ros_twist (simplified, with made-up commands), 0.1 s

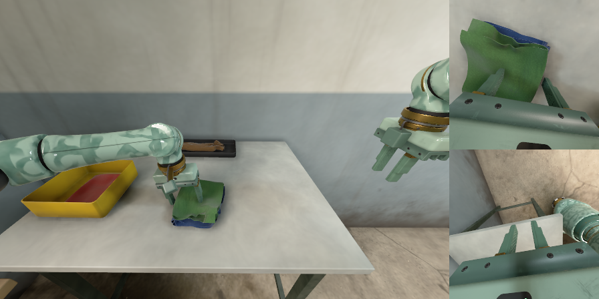R 513 -400 1003, 1 -1 -100, -100 0 -1, 29. L 542 120 866, 0 -12 -99, 1 99 -12, 79. Base. Head 0 32. Camera 226 0 1244, 85 0 -52, 0 -100 0

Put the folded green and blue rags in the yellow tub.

right_twist: {linear: {x: 0.000, y: 0.000, z: 0.000}, angular: {x: 0.00, y: 0.00, z: 0.00}}
right_gripper: {position: 0.029}
left_twist: {linear: {x: -0.003, y: 0.000, z: -0.011}, angular: {x: 0.00, y: 0.00, z: 0.00}}
left_gripper: {position: 0.079}
cmd_vel: {linear: {x: 0.000, y: 0.000}, angular: {z: 0.00}}
head: {pan: 0.00, tilt: 0.00}
